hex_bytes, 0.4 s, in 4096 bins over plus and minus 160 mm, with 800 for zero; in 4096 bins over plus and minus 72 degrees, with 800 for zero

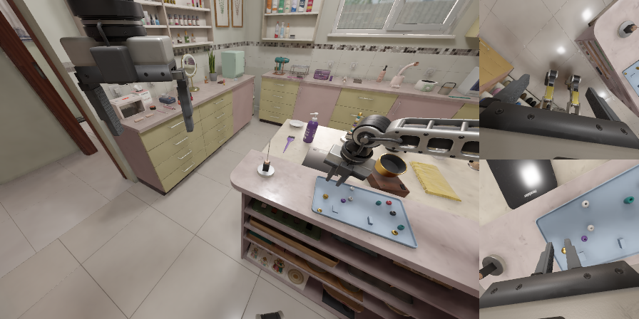R 315 391 368, 4 98 19, 78 9 -62, 22. L -148 129 249, 0 100 0, 99 0 11, 110. Base. Camera 1194, 0 64 77, 100 0 0

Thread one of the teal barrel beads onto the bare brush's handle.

951B7C8377D16538A0CCF800800800800800800000800800800
